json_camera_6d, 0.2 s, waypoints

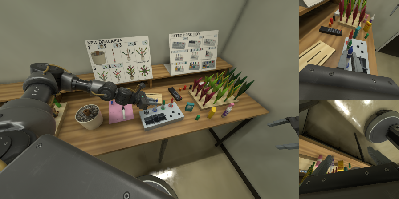R 610 173 516, -39 50 77, -37 68 -63, 110. L 34 18 666, 81 16 56, 31 69 -65, 15. Base. Head 22 47. Camera 629, 0 -68 -73
{"right": {"position": [0.610, 0.173, 0.516], "rotation": [0.840, 0.537, 0.078, -0.375, 0.678, -0.633], "gripper": 0.110}, "left": {"position": [0.034, 0.018, 0.666], "rotation": [0.495, -0.703, -0.511, 0.313, 0.693, -0.649], "gripper": 0.015}, "base": [0.000, 0.000, 0.000], "head": [0.382, 0.821]}

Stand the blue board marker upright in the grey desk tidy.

{"right": {"position": [0.609, 0.173, 0.516], "rotation": [0.840, 0.537, 0.078, -0.375, 0.678, -0.632], "gripper": 0.110}, "left": {"position": [0.030, 0.021, 0.667], "rotation": [0.460, -0.709, -0.535, 0.313, 0.693, -0.649], "gripper": 0.000}, "base": [0.000, 0.000, 0.000], "head": [0.381, 0.820]}
